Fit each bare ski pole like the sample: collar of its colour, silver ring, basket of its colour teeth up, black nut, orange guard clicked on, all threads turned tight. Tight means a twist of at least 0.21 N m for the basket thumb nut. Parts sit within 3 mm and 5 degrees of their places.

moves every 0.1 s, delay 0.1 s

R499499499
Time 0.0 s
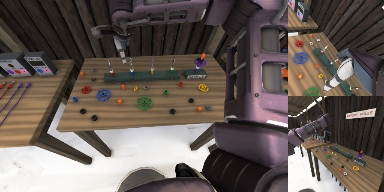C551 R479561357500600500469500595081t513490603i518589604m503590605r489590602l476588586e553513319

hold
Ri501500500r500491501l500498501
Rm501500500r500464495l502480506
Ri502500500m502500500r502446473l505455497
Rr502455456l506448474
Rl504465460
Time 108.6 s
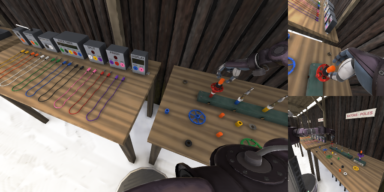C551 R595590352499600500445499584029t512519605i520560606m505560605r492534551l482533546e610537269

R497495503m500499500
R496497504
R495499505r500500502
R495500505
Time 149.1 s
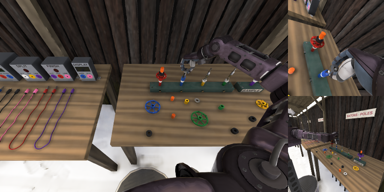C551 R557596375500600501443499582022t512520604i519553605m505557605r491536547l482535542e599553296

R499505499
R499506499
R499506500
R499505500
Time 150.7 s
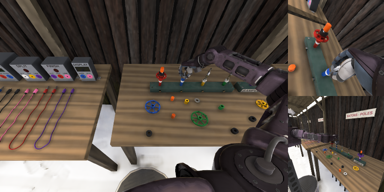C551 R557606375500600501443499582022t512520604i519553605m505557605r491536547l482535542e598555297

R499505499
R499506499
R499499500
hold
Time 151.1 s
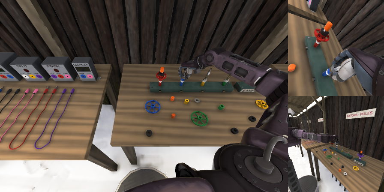C551 R557607376500600501443499582022t512520604i519552605m505556604r491536547l482535542e598556297

hold
hold
hold
hold
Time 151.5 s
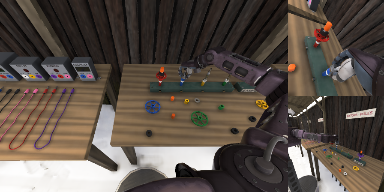C551 R557607376500600501443499582022t512520604i519553605m505556605r491536547l482535542e598555297

R500499499t501509498i500497499m500494498
R499497499t500501500i500499500m500499500
R498491498t500498500i500502500m500502500
R496483496t500496500i500504500m500504500
R490477491t500492500i500513500m500509500r500500501l500500501
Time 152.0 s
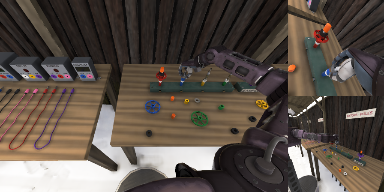C551 R556605375500600501443499582025t512518604i519554605m505558605r491536547l482535542e598555296

R481476485t501493500r500499503l500499503
R471483478t501497500r500499506l500498505
R463492472r500500504l500499503
R460502469r500500502
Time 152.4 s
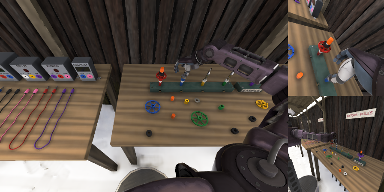C551 R548597369500600501443499582042t512512604i520566605m505566605r492535551l482534546e599553295

R459510468m501500500r500500502l501499503
R459517468
R461521470
R463526471r500500502
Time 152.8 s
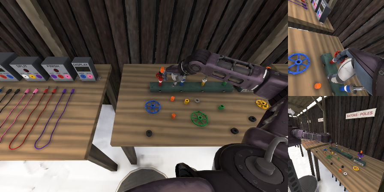C551 R531602356500600501443499582041t513513604i520566605m506566605r492535553l482533549e599555296

R466528474l500500501
R469531476
R475531480r500499501e488516509
R482529486
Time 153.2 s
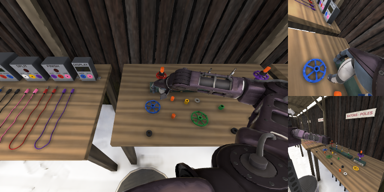C551 R518614346500600501443499582041t513513604i520566605m506566605r492535555l482532550e594562301

R488526491
R493521494
R496516496
R498509498
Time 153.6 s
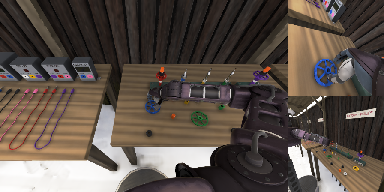C551 R513624342500600501443500582041t513513604i520566605m506566605r492534555l482532550e590568303

hold
hold
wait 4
R500506501t500505501i500495500m500495500
R501513501
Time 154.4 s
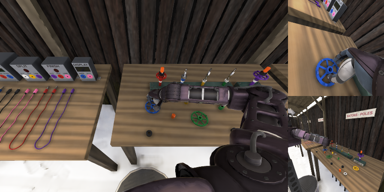C551 R513626342500600501443499582041t513513604i520566605m506566605r492534555l482532550e590569303

R500515500i500495500
R499511500t500505500i500495500m500495500
R499507499t500505500i500495500m500495500
Rt500505500i500495500
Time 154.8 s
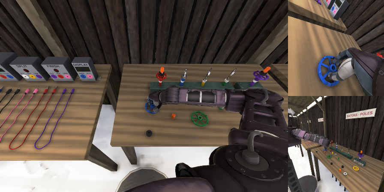C551 R513631343500600501443500582029t513519605i520560605m506560605r492534555l482532550e589571302

Rt500505500i500495500m500495500
Rt500505500i500495500m500496500
Rt500505500i500495500m500495500
Rt500500499i500499500m500495501
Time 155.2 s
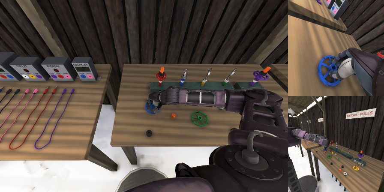C551 R513631343500600501443499582019t513523605i520554606m506554605r492534555l482532550e589571302

Rm500495500
Rt500506498i500497499m500499499
Rt501516496i499493498m499498498r500500499l500501499
R499500500t502523494i499490497m499495497r500500497l501500498
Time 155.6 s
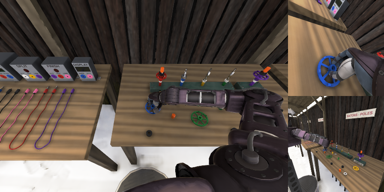C551 R513631343500600501443499582017t513523604i520553605m506552605r492534555l482532550e589571302

Rt502522493i498489497m499492497
Ri498488496l501500498
R499498500i498487496r500500498l501500498
R500489500500499500500r500500498
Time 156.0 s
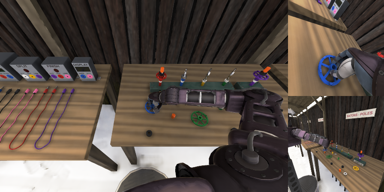C551 R513631343500600501443499582014t512526604i520554606m505552605r492534553l483533548e589571302

R501478501500498500500m500492496r500500498l500500498
R504465503500497500500
R508456506500497500500t504519493r500500498l500500498
R515451510500497500500
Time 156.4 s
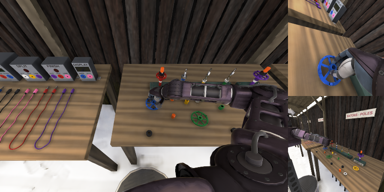C551 R514623344500600501441499581014t512526604i520553606m505551605r492533551l482533546e591567302

R520450515499497500500
R525453519499497500500m500493497r500501498l500501499
R529457522500497500500
R533462525
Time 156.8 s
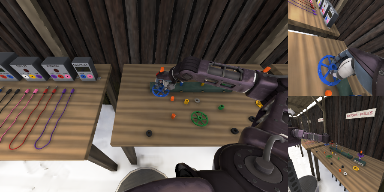C551 R522603350500600500438500578014t512526604i520553606m505551604r492533549l482533544e596557299

R536465528500498500500
R538471530500497500500
R540476531500497499500
R540483530500497499500
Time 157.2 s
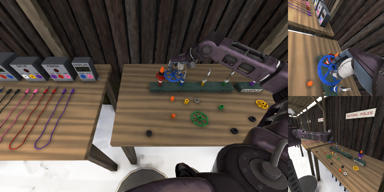C551 R537589361499600500435499576014t512526604i520553606m505551605r492534548l482534544e599552296

R538490529500497499500
R532499525501497500500
R525507519501497500500i497486495r499501499l500501499e496501506
R516512511e498500503
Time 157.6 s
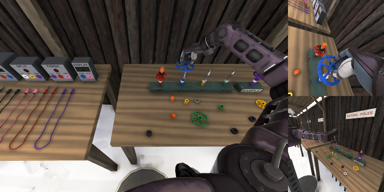C551 R555585374499600500431499573014t512526604i520553606m505551605r492534548l482534544e598551297

R508512506500498499500
R502508502
hold
hold
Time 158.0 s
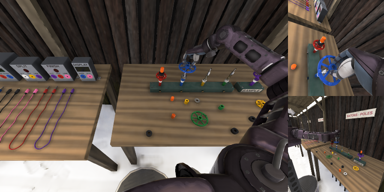C551 R558589376500600500430500571014t513526604i519554606m505551605r491535547l482535543e597552299

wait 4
R499501499
R499502499
R499504499
R499505499
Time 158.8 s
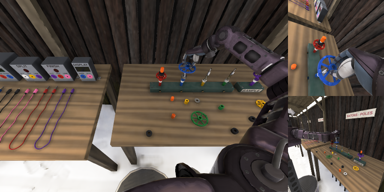C551 R558590376500600500430500571014t513526604i519554606m505551605r491535547l482535543e597552299

R499506499
R499505499
R499505499
R499505499
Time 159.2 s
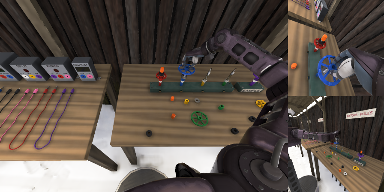C551 R558592376500600500430500571014t513526604i519554606m505551605r491535547l482535543e597552298

R499505499
R499505499
R499505499
R499505499t502519494r500501500
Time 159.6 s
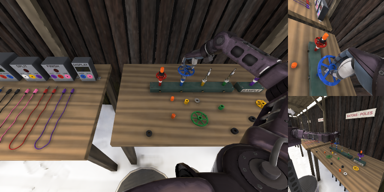C551 R558594376500600500430500571014t513526604i519554606m505551605r491535547l482535543e597553298

R499505499
R499506499
R499506499
R499505499
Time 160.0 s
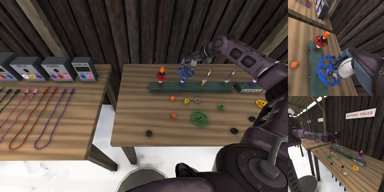C551 R558597376500600500430500571014t512526605i519553606m505551605r491536547l482535543e597554298

R499505499
R499505499
R499505499
R499505499
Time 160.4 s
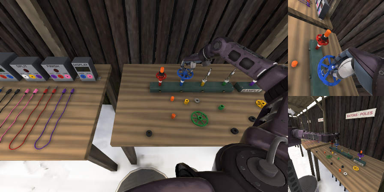C551 R558599376500600500430500571014t512526605i519553606m505551605r491536547l482535543e597554298

R499506499
R499506499
R499505499
R499505499
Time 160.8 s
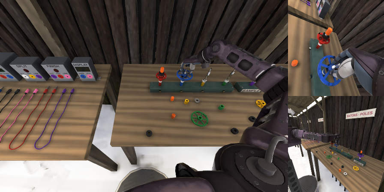C551 R558602376500600500430500571014t512526605i519553606m505551605r491536547l482535543e597555298

R499505499
R499505499
R500506499m500494498
R499499499
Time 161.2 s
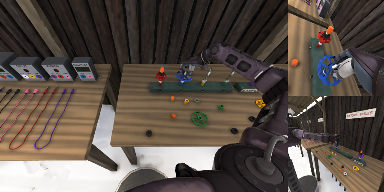C551 R558604376500600500430500571014t512525605i519553606m505551604r491536547l482535543e597556299

hold
hold
hold
hold
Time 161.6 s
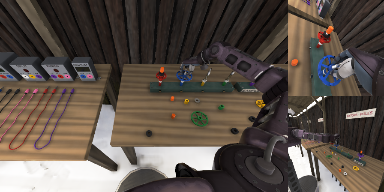C551 R558603376500600500430500571014t511526605i519553606m505551605r491536547l482535543e597556298

Rt505519493
hold
hold
Rt503512497i499491497m500496498
R499497499501499500500t500502500i500498500m500499500
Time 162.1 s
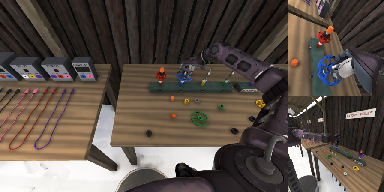C551 R558604376500600500430500571014t512525605i519553606m505551605r491536547l482535543e597556298

R499489499501494500500t499498500i500502500m500502500
R499481498500490500500t499497500i500504500m500504500
R495476493500487500500t500493500i499508500m500508500r500499501l500500501
R490477486500487500500t501484499i500516499m500518499r500499504l501498502
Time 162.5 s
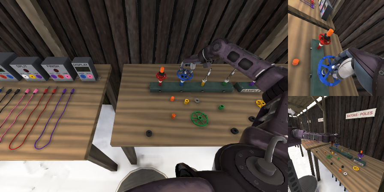C551 R558600376500600500425500566019t511523605i520555606m505553605r491536547l482535543e596555299

R481488474500487500500t501487499i500512499m500514500r500499503l500498504
R474501463500487500500t501492499m500509500r500499506l500499503
R470511457500487500500l500500502
R468516455500487500500r500499504l501500501
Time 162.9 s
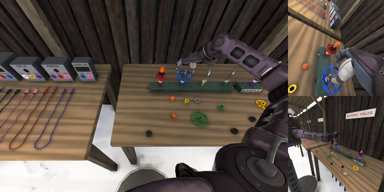C551 R551595367500600501414500550047t512510604i519569605m505569605r491534551l482533546e599553296

R467518454499487500500r500500502l501500501
R467519454499487500500l500500501
R467520454499486500500r500500501l500500501
R468520455500487501500l500500501
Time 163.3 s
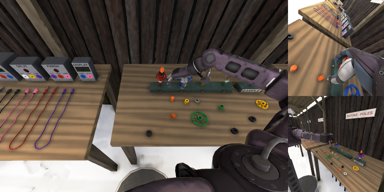C551 R538602348500600501406500533047t512509604i519569605m505569605r492534555l482533547e602553291

R468520455500487501500l500500501
R468520455499487500500l500500501
R468521456499487500500l500500501
R468521456500486500500
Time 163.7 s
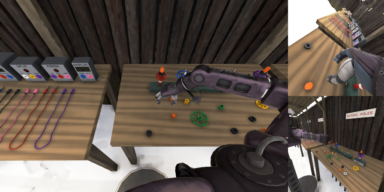C551 R525610330500600500401500515047t512509604i519569605m505569605r492534556l482533549e601556292

R470521458500487500500l501500501e490512512
R472520461500487500500e487515513
R476518468500487500500
R481516473499487501500
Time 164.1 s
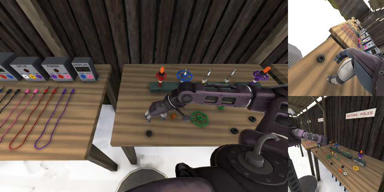C551 R513619313500600501400500496047t512509604i519569605m505569605r492534556l482533550e597562297

R487513481499487500500
R491511487500487500500
R495507494500492500500
R497502498500497500500
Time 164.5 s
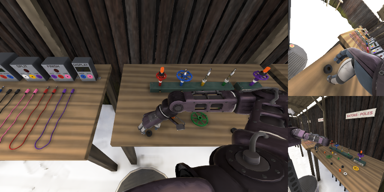C551 R507625305500600500403500477047t512509604i519569605m505569605r492534556l482533550e592568300

hold
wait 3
R500500500
hold
hold
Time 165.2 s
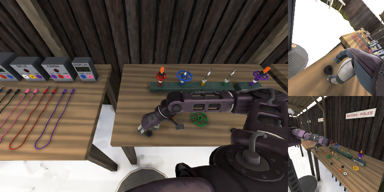C551 R506626304500600500403500475047t512509604i519569605m505569605r492534556l482533550e592569301

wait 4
R500508500t500506500i500495500m500495500
R500514500
R500515500i500495500m500495500
R499513499t500504500i500496500m500495500
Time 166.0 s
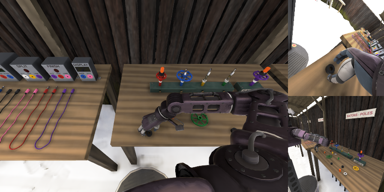C551 R507629305500600500403500475040t512513604i519566605m505566605r492534556l482533550e591570300

R499508499t500504500i500496500m500495500
Rm500495500
Rt500503500i500497500m500495500
Rt500503500i500497500m500495500
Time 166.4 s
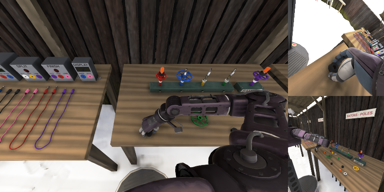C551 R507632304500600500403500475031t513517604i519561605m505560605r492534556l482533550e591571300

Rt500503500i500497500m500495500
Rt500503500i500497500m500495500
Rt500498500i500497500m500501500
Ri500497500
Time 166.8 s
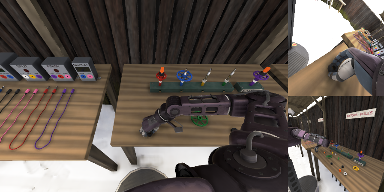C551 R507632304500600500403500475025t513519604i519558605m505556606r492534556l482533550e591571300

Rt500499500i500497500
Rt501507499i500499500m500495499r500500499
Rt501515497i500497499m500492498r500500498l500500498
Rt502520495i499494498m500489496r500500497
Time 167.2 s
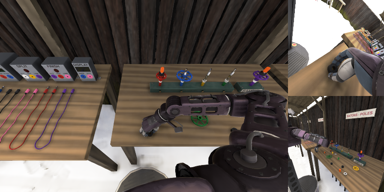C551 R507632304500600500403500475026t512517604i520556605m505557605r492534556l482533550e591571300

R500499500t501515496m500493497
R502492505500503500500t501511498m499493498r500500498l501500498
R506485511500505500500r500500498
R512479519500506500500r500500498l501500498
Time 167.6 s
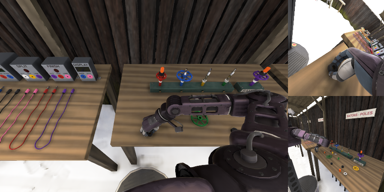C551 R507631305500600500403500476022t513521604i520556605m505554605r492534553l482533548e592571300

R518475526500507500500m500494498r500500498l500500498
R522473532500507500500
R525472536500507500500r500500498l500500498
R526473538500506500500
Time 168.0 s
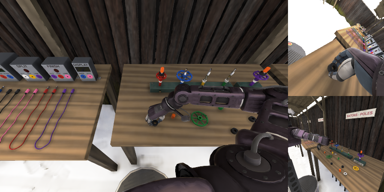C551 R514621315500600500401500485022t513520604i519556605m505553605r492533551l482533545e597563297

R526473539500506500500
R526474539500507499500t500512497i500495499r500501498l500501499
R526475539500507499500
R526476539500506500500t500513497i499494499
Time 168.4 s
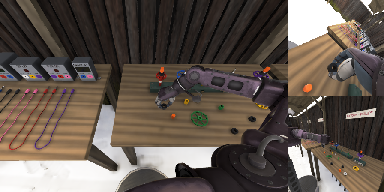C551 R526610331500600500400499495022t513520604i520556605m505553605r492533549l482533544e600557294

R527476540501507500500r500501499l500501499
R526476539501507499500
R526477540500507499500t502515496i499493498m500493497
R526479540500506500500t502516496i499492498m500492497r499501500
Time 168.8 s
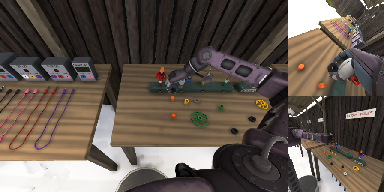C551 R537600348499600500400499504022t512520604i519556605m505554605r492535547l482535543e599555296

R527480540500506500500t502517495i499492497
R526481538501507499500e487494517
R523485535501507499500r500501499e486490518
R520489530501507499500e487489516
